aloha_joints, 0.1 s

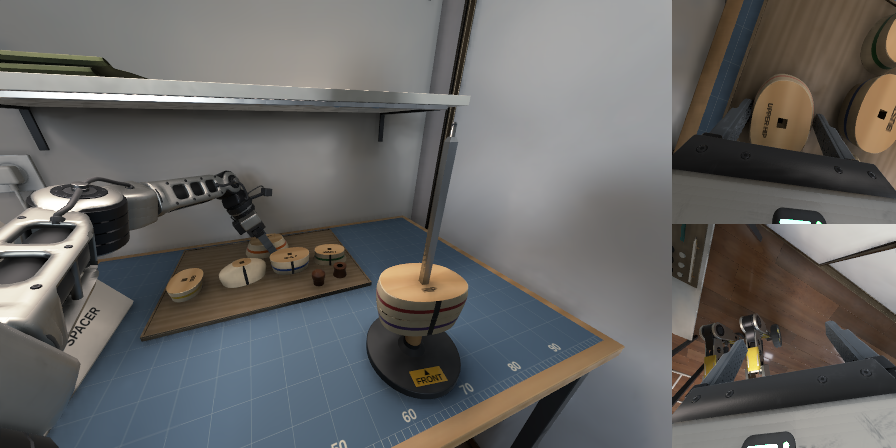R joints 149 85 -124 129 -71 107 -135, 287 -337 860, 0 0 -100, 0 -100 0, 110. L joints 107 60 -119 50 -53 70 -51, 550 501 776, 32 -27 -91, -56 -83 5, 85. Torso joints 197. Base. Head 28 24. Camera 121 43 1105, 81 43 -41, 47 -88 0
[1.859, 1.055, -2.076, 0.872, -0.930, 1.223, -0.894, 0.78, 2.609, 1.490, -2.170, 2.250, -1.231, 1.860, -2.356, 1.00, 0.197, 0.000, 0.000, 0.000, 0.489, 0.417]

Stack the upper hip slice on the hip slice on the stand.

[1.868, 1.058, -2.077, 0.880, -0.938, 1.223, -0.888, 0.69, 2.609, 1.489, -2.170, 2.249, -1.230, 1.860, -2.356, 1.00, 0.197, 0.000, 0.000, 0.000, 0.490, 0.419]
